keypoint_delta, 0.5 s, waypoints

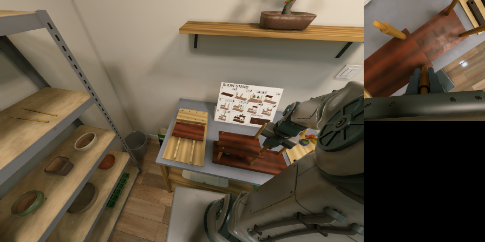R 398 482 304, 12 98 13, 74 0 -67, 15. Base. Camera 721, 0 73 69, 100 0 0

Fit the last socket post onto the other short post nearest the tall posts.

R500523501511500490489500510 B500500500
